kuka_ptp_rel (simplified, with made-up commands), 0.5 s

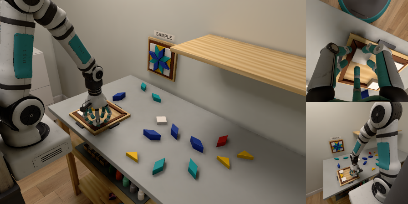R joints -10 9 141 0 30 -47, 388 61 50, 0 0 -100, 54 84 0, 55, tips 0 -35 147, 33 -11 147, 22 30 147, -21 29 146, -34 -11 147. Torso joints 622. Base. Camera -114 -735 722, 64 56 -52, 68 -73 4

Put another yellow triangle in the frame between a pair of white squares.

PTP_REL {A1 18.35, A2 -1.55, A3 1.09, A4 -0.30, A5 0.25, A6 -35.66}
GRIP(46.1)
SET_thumb({thumb_x 0.0, thumb_y 1.7, thumb_z -0.6})
SET_index({index_x -3.7, index_y 1.2, index_z -1.0})
SET_middle({middle_x -2.0, middle_y -2.7, middle_z -1.0})
SET_ring({ring_x 1.3, ring_y -2.1, ring_z -1.1})
SET_little({little_x 4.0, little_y 1.5, little_z -1.0})
